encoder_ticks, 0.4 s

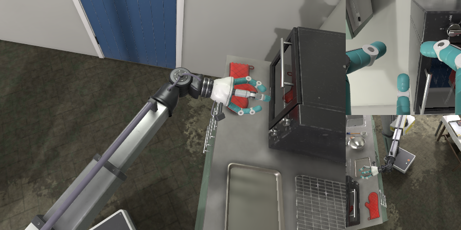R joints 67 150 185 -88 -67 -61, 177 -890 1222, -70 -71 -4, 38 -33 -87, 49, tips 0 -33 147, 28 16 146, -28 16 146. Torso joints 751. Camera 47 -498 1765, 37 -23 -90, -54 -84 0
2813,150,185,1049,1281,1355,49,0,-33,147,28,16,146,-28,16,146,751

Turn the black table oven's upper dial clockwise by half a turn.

2825,153,189,1028,1288,1367,49,0,-33,147,28,16,147,-29,17,146,751
